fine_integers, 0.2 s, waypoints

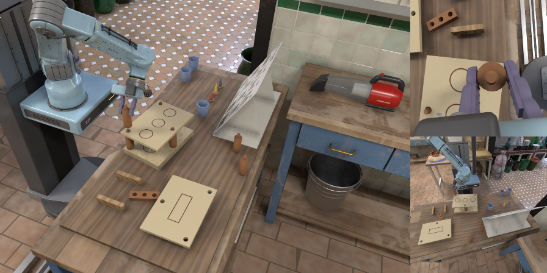R 447 -118 217, 7 -67 -74, -99 -11 0, 29. Base. Camera 1038 -972 1049, -25 69 -68, 93 37 4
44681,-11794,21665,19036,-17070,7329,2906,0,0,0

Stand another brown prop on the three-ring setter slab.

44624,-11712,20566,19044,-17065,7328,2307,4,-21,0
